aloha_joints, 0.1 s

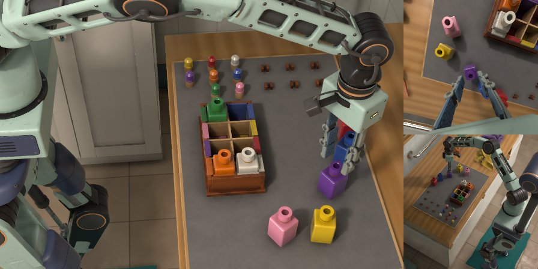R joints 29 56 30 67 -28 63 -31, 642 -137 121, 0 0 -100, -55 83 0, 40. Torso joints 416. Base. Camera 333 -857 1037, 5 65 -76, 100 -8 0
[0.500, 0.973, 0.529, 1.178, -0.488, 1.107, -0.534, 0.29, 0.416, 0.000, 0.000, 0.000]

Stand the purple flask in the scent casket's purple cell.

[0.497, 0.985, 0.525, 1.174, -0.490, 1.099, -0.534, 0.29, 0.416, 0.000, 0.000, 0.000]
